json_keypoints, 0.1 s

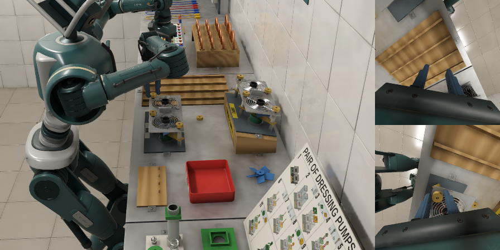R 289 133 102, 1 -1 -100, 89 46 1, 32. L 347 351 177, -1 0 -100, -66 75 1, 42. Base. Camera 223 -1543 942, 10 86 -51, 99 -12 0
{"right": {"points": [287.3, 134.8, 221.7, 265.7, 121.3, 101.5, 312.1, 145.1, 101.8]}, "left": {"points": [348.4, 350.1, 296.9, 327.0, 373.6, 177.2, 367.8, 327.5, 176.7]}, "base": [0.0, 0.0, 0.000]}

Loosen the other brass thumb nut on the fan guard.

{"right": {"points": [287.8, 133.7, 221.7, 263.7, 133.2, 101.2, 315.8, 131.0, 102.1]}, "left": {"points": [348.2, 350.3, 296.8, 326.8, 373.8, 177.1, 367.7, 327.7, 176.6]}}
